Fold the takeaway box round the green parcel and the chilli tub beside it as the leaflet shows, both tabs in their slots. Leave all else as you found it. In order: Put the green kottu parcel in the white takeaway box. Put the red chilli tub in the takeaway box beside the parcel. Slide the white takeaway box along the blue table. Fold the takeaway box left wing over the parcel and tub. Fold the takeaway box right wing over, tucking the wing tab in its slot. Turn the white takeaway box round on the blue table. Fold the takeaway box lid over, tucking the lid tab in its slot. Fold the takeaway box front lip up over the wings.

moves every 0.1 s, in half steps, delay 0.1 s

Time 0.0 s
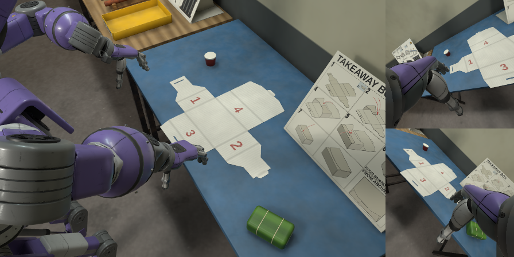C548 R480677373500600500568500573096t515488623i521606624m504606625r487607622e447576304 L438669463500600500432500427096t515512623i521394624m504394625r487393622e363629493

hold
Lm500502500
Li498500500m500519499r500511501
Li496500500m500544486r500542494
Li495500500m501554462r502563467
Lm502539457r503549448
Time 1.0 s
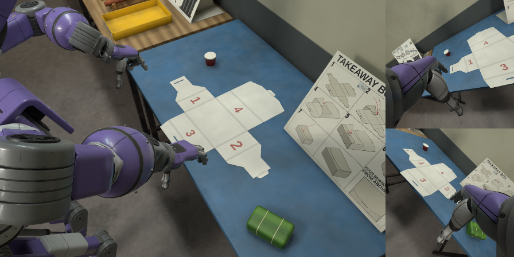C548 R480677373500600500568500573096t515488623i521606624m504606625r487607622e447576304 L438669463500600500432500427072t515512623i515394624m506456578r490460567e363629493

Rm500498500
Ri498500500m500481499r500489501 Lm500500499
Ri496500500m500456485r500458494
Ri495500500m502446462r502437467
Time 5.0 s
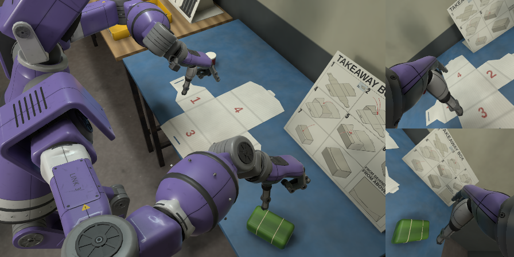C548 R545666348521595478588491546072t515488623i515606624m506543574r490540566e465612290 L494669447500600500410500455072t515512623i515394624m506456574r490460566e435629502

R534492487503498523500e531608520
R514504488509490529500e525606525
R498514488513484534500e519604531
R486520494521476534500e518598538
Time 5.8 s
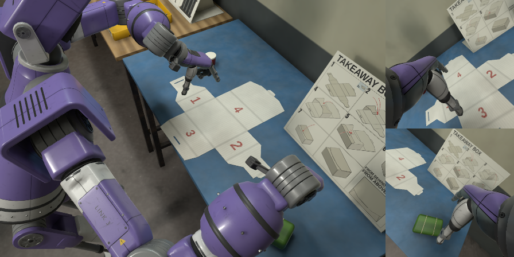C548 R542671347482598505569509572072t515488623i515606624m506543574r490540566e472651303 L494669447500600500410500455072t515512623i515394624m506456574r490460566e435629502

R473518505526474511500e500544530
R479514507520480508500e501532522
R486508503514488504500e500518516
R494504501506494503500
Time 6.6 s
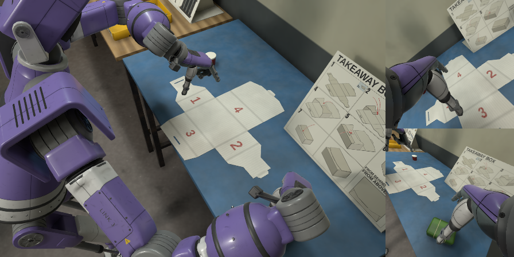C548 R536674348474595517556500583072t515488623i515606624m506543574r490540566e472659308 L494669447500600500410500455072t515512623i515394624m506456574r490460566e435629502

R498526501499500498500t500505501i500496501 L503504539500510500500t500492502i500508502
R498534501t500505501i500495501 L505510570500518500500t500489501i500512501
R500532500t500506502i500496501 L506514596500526500500t500488500i500511500
R500522500t500515503i500489502m500500498r500500498 L508516618500530500500t500491500i500507499
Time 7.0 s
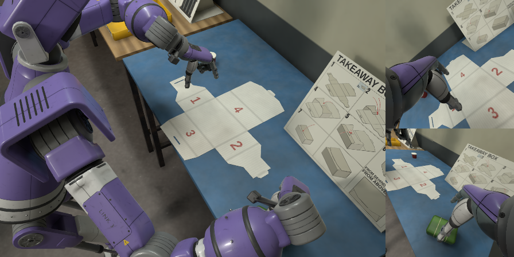C548 R536680348475595517556500583062t515493624i515596627m506543574r490540566e470662309 L495671461499600500406500467053t515500625i515408626m506456574r490460566e423630510

Rt500501500i500503499m501500500r500500499 L509516624500532500500t500491501i500507501m500500499r500500499e405492548
Rt500508501i500495500m500500499r500500499 L509516624499532498500t500498500i500501500m501500500r500501500e417492535
R500500500t500493498i500511497m500500501r500500501 L511514623499532498500t500491500i500509500m500500499r500500499e432494525
Rt500502500i500504499 L510516626500534500500t500482499i501518499m500500497r500500497e446496517
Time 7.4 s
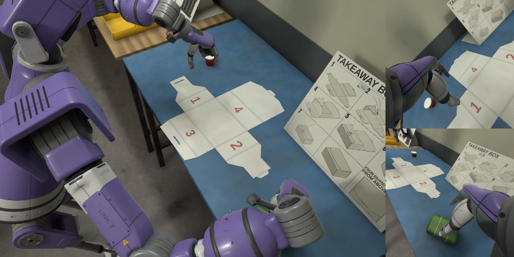C548 R536681348475595517556500583050t515501626i516588628m506543573r490540565e470662309 L497675487500600500400500490042t515493625i515414626m507456574r490460566e405628518

Rt500512501i500494501m500500498r500500498 L511516623500534500500t500503499i500496499m499500500r500500501e471498509
Rt500498499i500508498m500500501r500500501 L510516626500534500500r500500501
Rt500502500i500503499m500500499r500500499 L509516624501532497500m500500502r500500502
Rt500489498i500513497m500500502r500500502 L509516615501530497500
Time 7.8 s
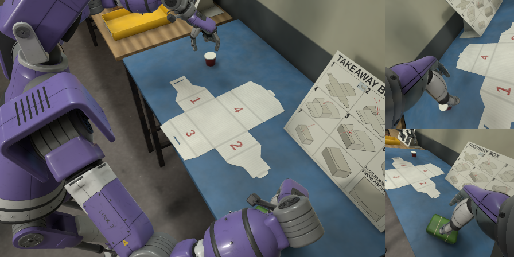C548 R536681348475595517556500583050t515502626i516591628m506543573r490540565e470662309 L499678514500600499401500515045t515494624i515411625m506457574r490460566e402629519

Ri499508498m500500501r500500501 L509514611502530499500
L507512580502522499500
L504508554502514499500
Ri500504499 L501504527503508501500
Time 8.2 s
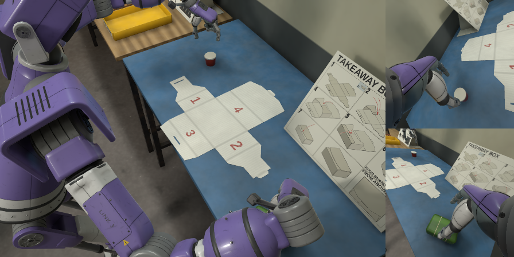C548 R536681348475595517556500583060t515495624i515596627m506543574r490540566e470662309 L501680532501600499405501531047t515496624i515410625m506456574r490460566e410631516

L500500509
hold
hold
R500502500 L500502500
R500514500e499506494 L499516498e501532497
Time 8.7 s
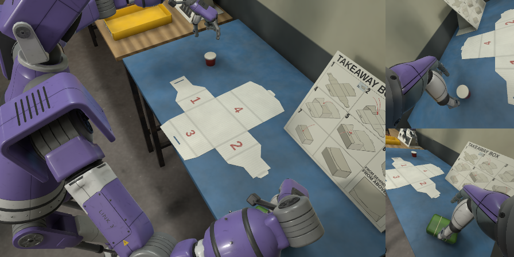C548 R536681348475595517556500583061t515495624i515599626m506543574r490540566e470662309 L501680533500600500405500532047t515496624i515410625m506456574r490460566e411631516

R500532500e498518488 L499536498e505572493
R497548499499500503500e496528484 L499552498499500503500e508594489
R500546500e497532486 L501546502e510590490
R500540500e498532488 L500540500e510582490
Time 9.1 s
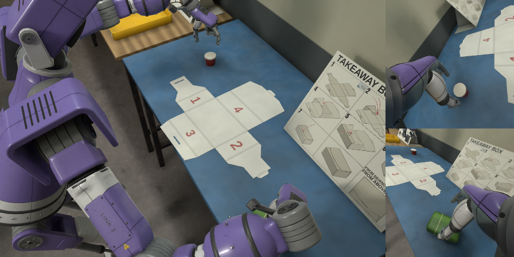C548 R536689348474595517556501583061t515495624i515599626m506543574r490540566e469667306 L501689533499600500405499532047t515496624i515410625m506456574r490460566e413648514

R501530502501500497500e500528487 L501528502e509572491
Re499514489 L503510501501500497500e510550490
Le507524492
R502496499 L500496500
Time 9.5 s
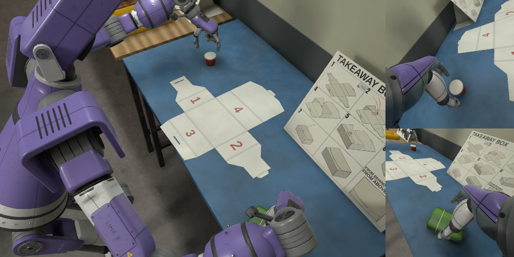C548 R536694348475595517556500583061t515495624i515599626m506543574r490540566e469671304 L501693533501600500405501532047t515496624i515410625m506456574r490460566e414659512

hold
R500502500
hold
R499508498500502500500 L502508499
R500516496500504500500 L505516497
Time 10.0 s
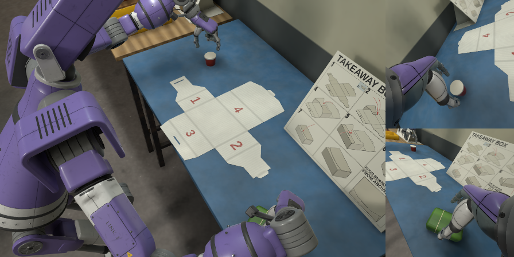C548 R536694348475595517556500583061t515495624i515599626m506543574r490540566e469671304 L501693533500600500405500532047t515496624i515410625m506456574r490460566e414659512

R501528493501504502500 L507528496
R501538493501504502500 L510538497
R500544496500504500500 L508542498501500502500
R499542498 L504540498
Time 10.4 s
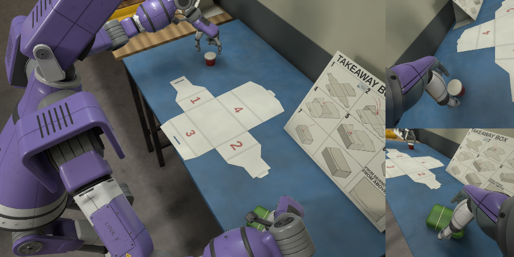C548 R536701347475595518559500581061t515495624i515599626m506543574r490540566e466674305 L503700532500600500405500532047t515496624i515410625m506456574r490460566e416662510

R500530500500502500500 L502530499
R500520500t500502500i500502499 L502522499t500496500i500504500
R500510500t500506500i500499499 L500510500t500493500i500507500
Lt500493500i500507500
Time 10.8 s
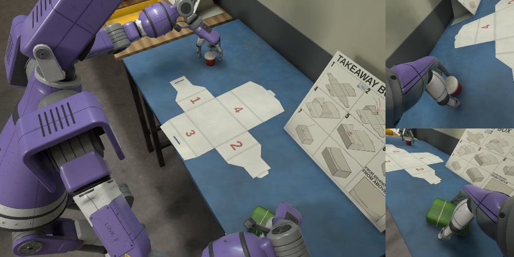C548 R536707347475595519560500580059t515496624i515597626m506543574r490540566e465676305 L503706532499600500405499532044t515494624i515413625m506456574r490460566e416663509

Rt500505500i500502499 Lt500494500i500506500
Rt500505500i500507498 L500500500i500506500
Rt500505500 Lt500496500i500505500
Rt500505500 Li500504500
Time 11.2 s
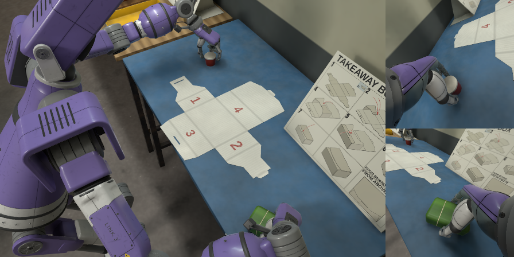C548 R536707347475595518560500580052t515503624i515597626m506543574r490540566e465676305 L503706532499600500405499532032t515487624i515421625m506456574r490460566e416663509

Rt500505500 Lt500496500i500504500
Rt500505500 Li500504500
Rt499500500 Lt500496500i500504500
Rt500504500i500498500m500500499r500500499 Li500499500
Rt500509500i500493502m500500497r500500497 Li500503500r500500499
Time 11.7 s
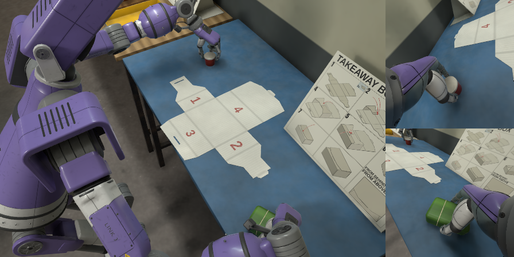C548 R536707347475595518560500580049t515507624i515599626m506543574r490540566e465676305 L503706532499600500405499532026t515483624i515426625m506456574r490460566e416663509

Rt500514499i500489502 Lt501492499i501509499m500500497r500500497
Rt500514499m500500497r500500497 Lt500487498i501515497
Rt500514499i500491501m500500497r500500497 Lm500500497r500500497
R500492500t501514499m500500497 L500492500t500485498i501514498m500500497r500500497
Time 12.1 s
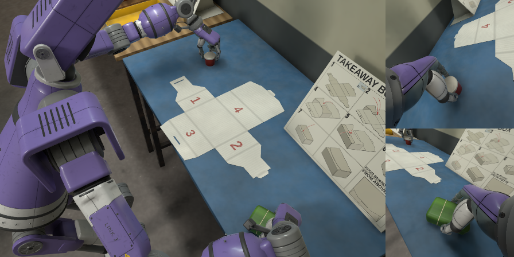C548 R536707347475595518560500580042t515511624i515592627m506543571r490540562e465676305 L503706532499600500405499532024t515481624i515427625m506456571r490460563e416663509

R499484503t501514499i501492501m500500497r500500497 L502482499t501485498i502513498m500500497r500500497
R496474518502502499500m500500497 L501474488m500500497r500500497
R491468539502504499500i500491500m500500497r500501497 L498470474t501487498i502515497m500500497r500499497
R483474570500508500500 L495478453
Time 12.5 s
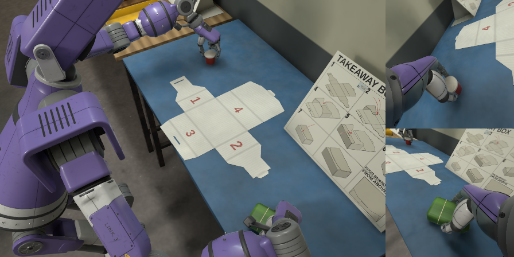C548 R536703349475595519560500580039t515513625i515591627m506544567r490540559e466675305 L503702530499600500405499532024t515480624i516427626m506456568r490460560e415663510

R477486596500512500500t501513498m500500497r500501498 L497488434m500500497r500499498
R472494613500514500500 L496498425
R470496618502514499500t501513498i501490500m500501498r500501499 L496498420
R471496620502514499500 L495500419m500499498r500499499
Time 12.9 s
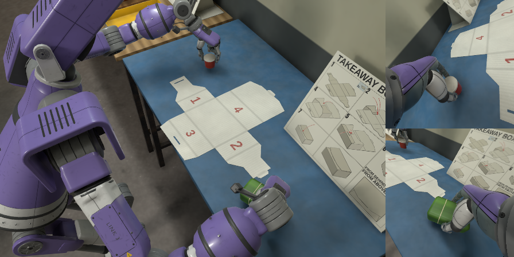C548 R530701370477595520567501574037t515515624i515591627m506544563r490542557e466680309 L502699516500600501405499532024t515481624i516427626m506456564r490458557e410667510

R470496618502514499500e517532550 L495500419
R470496618502514499500e519536562 L495500419
R470498618502514499500i500488501m500501500r500501499 L496500420
R471498620502514499500 L496498420
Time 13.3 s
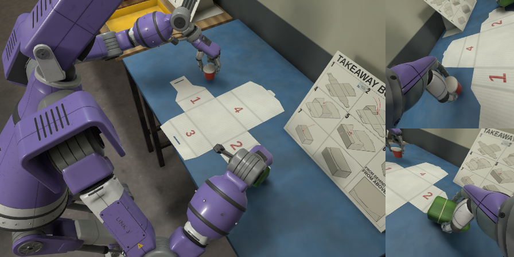C548 R524700396479595523574500567037t515516624i515591626m506545563r490542556e470687322 L501699499500600501405499532024t515481624i516427626m506455563r490458556e409671508

R469498621500514500500 L495500419497502499500
R471496620500514500500 L495500419
R471496620502514499500 L495498419
R470496614502512499500 L497498422
